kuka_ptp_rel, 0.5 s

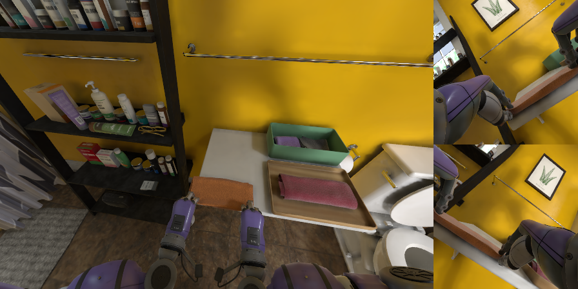R joints 60 33 -108 114 -60 -98 106, 388 -53 23, 75 1 -67, 67 0 75, 1, tips 15 34 125, 23 50 126, 5 51 124, -10 43 55. L joints 21 44 -61 119 -77 -66 102, 387 129 22, 74 1 -67, -67 0 -74, 0, tips 15 -36 125, 25 -51 126, 5 -52 124, -10 -43 56. Torso joints 410. Base. Head 9 45. Camera 174 13 534, 70 11 -70, 16 -99 0

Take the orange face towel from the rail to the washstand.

R: PTP_REL {A1 -0.51, A2 -0.08, A3 -0.25, A4 0.08, A5 -0.58, A6 -0.42, A7 -0.10}
R: GRIP(0.4)
R: SET_thumb({thumb_x 0.1, thumb_y 1.2, thumb_z -0.5})
L: PTP_REL {A1 -0.59, A2 0.12, A3 -0.23, A4 0.00, A5 -0.76, A6 -0.32, A7 0.43}
L: GRIP(0.0)
